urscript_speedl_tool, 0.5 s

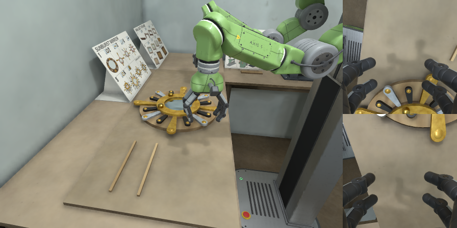R 179 350 1068, -1 100 0, -95 -1 32, 70, tips 18 -43 145, 18 43 145, -18 43 145, -18 -43 145. L 102 351 567, 0 100 0, -100 0 -6, 70, tips 18 43 146, 18 -43 145, -18 -43 145, -18 43 145. Base. Camera 1304, 0 52 85, 100 0 0

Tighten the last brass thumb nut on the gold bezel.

speedl(in_tool([-0.016, -0.011, 0.002, 0.00, 0.00, 0.00]), a=5) # right
rq_move(114) # right
set_thumb([0.000, 0.000, 0.000]) # right
set_index([0.000, 0.000, 0.000]) # right
set_middle([0.000, 0.000, 0.000]) # right
set_ring([0.000, 0.000, 0.000]) # right
speedl(in_tool([0.001, 0.000, 0.000, 0.00, 0.00, 0.00]), a=5) # left
rq_move(114) # left
set_thumb([0.000, 0.000, 0.000]) # left
set_index([0.000, 0.000, 0.000]) # left
set_middle([0.000, 0.000, 0.000]) # left
set_ring([0.000, 0.000, 0.000]) # left
set_base([0.000, 0.000, 0.000])
